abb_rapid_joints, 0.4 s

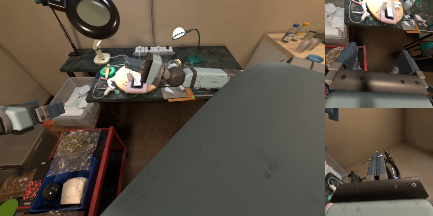R joints -1 63 -17 136 -107 -14 -100, 458 -260 1167, 67 65 36, -18 -32 93, 0. L joints 45 27 -49 115 -125 60 12, 567 15 1087, 40 -75 -53, -83 -54 13, 94. Torso joints 343. Camera 118 -55 1406, 42 -45 -79, -74 -68 0
T_ROB_R: MoveAbsJ [-1.3,63.5,-17.2,136.4,-107.1,-14.1,-99.5], vmax, fine, tool0;
T_ROB_R: g_MoveTo 0.0;
T_ROB_L: MoveAbsJ [45.2,26.8,-48.6,114.8,-125.2,60.4,12.0], vmax, fine, tool0;
T_ROB_L: g_MoveTo 94.0;
Set_torso [343.2];

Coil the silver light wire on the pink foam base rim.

T_ROB_R: MoveAbsJ [-4.8,59.4,-14.9,136.8,-95.5,-13.1,-97.2], vmax, fine, tool0;
T_ROB_R: g_MoveTo 17.0;
